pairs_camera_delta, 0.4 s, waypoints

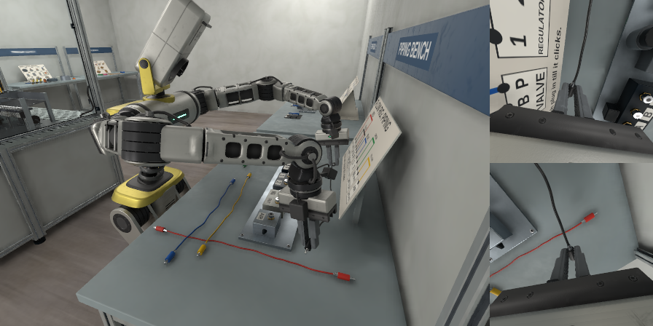R 145 173 568, 15 94 31, 77 8 -64, 13. L 332 -4 951, 18 92 34, -89 1 45, 12. Base. Camera 497, -2 -91 -42

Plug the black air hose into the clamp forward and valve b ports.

R: position x=+14 y=-40 z=+13 rotation rx=+9.5 ry=+16.0 rz=-10.1 grip=-13 | L: position x=+11 y=-37 z=+7 rotation rx=-18.6 ry=-9.9 rz=-2.9 grip=-12 | base forward=+0 left=+0 turn_left=+0.0
